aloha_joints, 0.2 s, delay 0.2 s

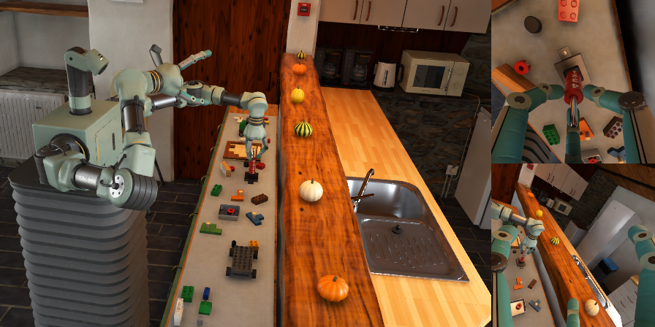R joints 98 35 -33 126 -125 80 -71, 406 -21 578, 52 85 -7, 85 -52 4, 142, tips 0 -82 147, 71 41 147, -71 41 147. L joints 94 57 -95 70 -122 109 -11, 545 477 108, 0 0 -100, 98 20 0, 29, tips 0 23 146, 19 -11 146, -19 -11 147. Torso joints 440. Base. Camera 716 -1341 960, -10 89 -44, 99 14 6
[1.645, 0.999, -1.657, 1.225, -2.134, 1.895, -0.184, 0.20, 0.000, 0.023, 0.146, 0.019, -0.011, 0.146, -0.019, -0.011, 0.147, 1.704, 0.606, -0.574, 2.206, -2.185, 1.401, -1.241, 1.00, 0.000, -0.082, 0.147, 0.071, 0.041, 0.147, -0.071, 0.041, 0.147, 0.440, 0.000, 0.000, 0.000]

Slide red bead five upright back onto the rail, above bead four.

[1.788, 1.001, -1.711, 1.202, -2.157, 2.060, -0.251, 0.25, 0.000, 0.025, 0.146, 0.022, -0.013, 0.146, -0.022, -0.013, 0.147, 1.705, 0.605, -0.574, 2.206, -2.185, 1.402, -1.240, 1.00, 0.000, -0.082, 0.147, 0.071, 0.041, 0.147, -0.071, 0.041, 0.147, 0.440, 0.000, 0.000, 0.000]
